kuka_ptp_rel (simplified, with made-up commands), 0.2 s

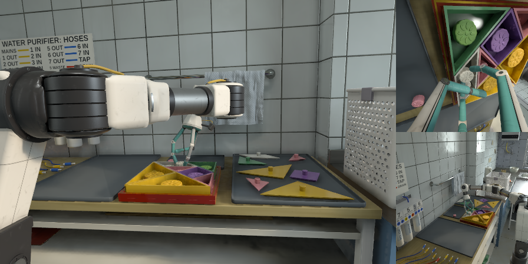R joints 92 45 -89 59 -74 103 53, 590 -277 52, -30 23 -93, -74 55 37, 60, tips 0 53 155, 24 14 200, -23 16 200. Torso joints 307. Base. Camera -361 -464 324, 98 13 -15, 12 -99 -4

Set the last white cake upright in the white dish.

PTP_REL {A1 -0.58, A2 0.03, A3 -0.06, A4 0.04, A5 -0.15, A6 -0.60, A7 -0.17}
GRIP(45.1)
